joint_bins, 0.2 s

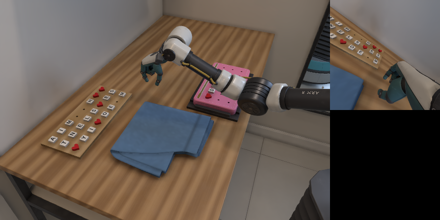R joints 57 36 62 18 -79 9, 611 -579 97, 1 0 -100, 88 -48 1, 18, tips 15 23 125, 15 70 125, 7 44 74, -10 40 66, -22 39 59. Torso joints 259. Base. Camera 542 310 710, 1 -76 -65, -100 -2 0

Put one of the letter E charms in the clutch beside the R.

127 129 130 129 127 129 51 128 128 128 128 128 128 128 128 128 128 128 128 128 128 128 128 157 123 139
